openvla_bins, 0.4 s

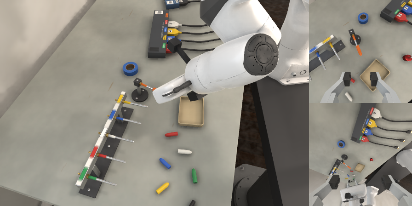R 37 -422 684, 2 65 76, 95 -23 18, 80. L 63 -53 641, -41 10 91, 80 -45 41, 37. Camera 646, -6 -59 -80

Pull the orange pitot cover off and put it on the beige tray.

128 128 128 128 128 128 255 120 131 157 131 108 79 117
